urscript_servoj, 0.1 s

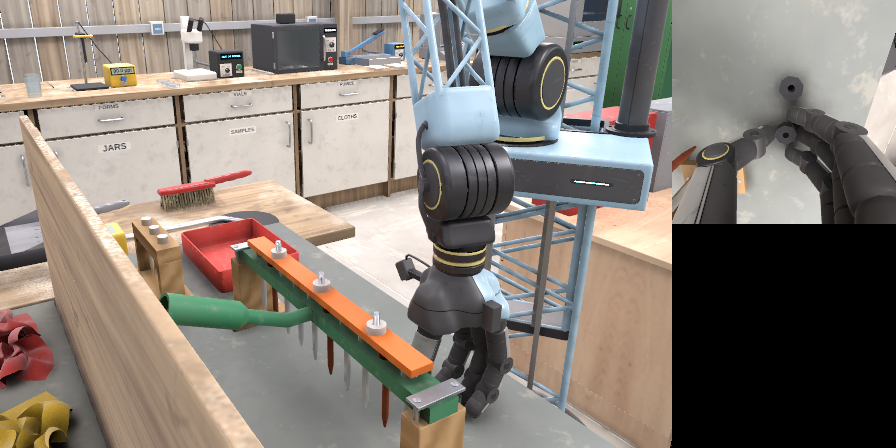R joints 21 39 27 125 -43 25 -105, 578 19 24, 0 0 -100, -82 57 0, 25, tips 0 -23 176, 30 12 176, 0 25 179, -30 13 176. Torso joints 524. Camera 1210 144 495, -85 -38 -36, -40 92 -1
servoj([0.3600, 0.6835, 0.4647, 2.1859, -0.7442, 0.4279, -1.8302])
rq_move(213)
set_thumb([0.000, -0.023, 0.176])
set_index([0.030, 0.012, 0.176])
set_middle([0.000, 0.025, 0.179])
set_ring([-0.030, 0.013, 0.176])
set_torso([0.524])

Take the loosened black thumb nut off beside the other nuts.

servoj([0.3573, 0.6831, 0.4619, 2.1868, -0.7463, 0.4259, -1.8276])
rq_move(199)
set_thumb([0.000, -0.028, 0.175])
set_index([0.030, 0.018, 0.176])
set_middle([0.000, 0.031, 0.179])
set_ring([-0.030, 0.019, 0.176])
